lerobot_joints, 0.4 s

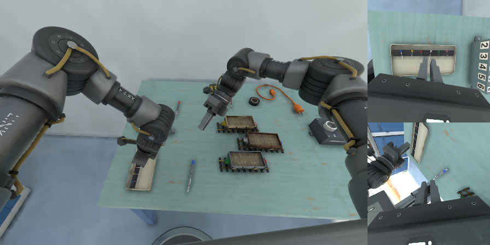R joints 86 27 -97 74 -71 46 -77, 511 -125 990, -46 58 -67, 41 -53 -74, 9. L joints 100 -7 -132 108 -69 -6 90, 453 132 892, 19 35 -92, 92 -38 4, 8. Torso joints 792. Base. Head -6 50. Camera 127 -8 1483, 64 -7 -76, -11 -99 0
{"right_j1.pos": 85.6, "right_j2.pos": 26.8, "right_j3.pos": -97.0, "right_j4.pos": 73.6, "right_j5.pos": -70.8, "right_j6.pos": 46.0, "right_j7.pos": -77.0, "right_grip.pos": 8, "left_j1.pos": 99.5, "left_j2.pos": -6.6, "left_j3.pos": -132.5, "left_j4.pos": 107.8, "left_j5.pos": -68.7, "left_j6.pos": -6.1, "left_j7.pos": 89.5, "left_grip.pos": 8, "t1.pos": 791.8, "forward.pos": 0.0, "left.pos": 0.0, "turn_left.pos": 0.0, "pan.pos": -6.3, "tilt.pos": 49.9}

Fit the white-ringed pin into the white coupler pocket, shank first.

{"right_j1.pos": 85.5, "right_j2.pos": 26.8, "right_j3.pos": -97.0, "right_j4.pos": 73.6, "right_j5.pos": -70.8, "right_j6.pos": 45.9, "right_j7.pos": -77.0, "right_grip.pos": 9, "left_j1.pos": 98.8, "left_j2.pos": -6.5, "left_j3.pos": -132.8, "left_j4.pos": 106.4, "left_j5.pos": -68.3, "left_j6.pos": -5.9, "left_j7.pos": 88.5, "left_grip.pos": 8, "t1.pos": 791.7, "forward.pos": 0.0, "left.pos": 0.0, "turn_left.pos": 0.0, "pan.pos": -6.2, "tilt.pos": 49.8}
